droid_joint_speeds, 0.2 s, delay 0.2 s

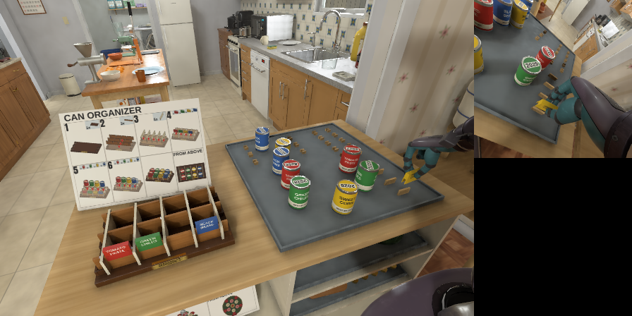R joints 22 15 -31 121 66 39 -102, 390 -235 95, 0 0 -100, 100 0 0, 6, tips 14 35 125, 25 55 126, 6 57 126, -10 42 56, -22 41 52. Torso joints 672. Base. Camera 32 382 528, 79 -22 -57, -30 -95 -5

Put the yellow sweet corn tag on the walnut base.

[-0.41, -0.55, -0.01, 0.15, -0.69, -0.21, 0.89, 1.00, 0.000, 0.000, 0.000, 0.000, 0.000, 0.000, 0.000, 0.000, 0.000, 0.000, 0.000, 0.000, 0.000, 0.000, 0.000, 0.000, 0.000, 0.000, 0.00]
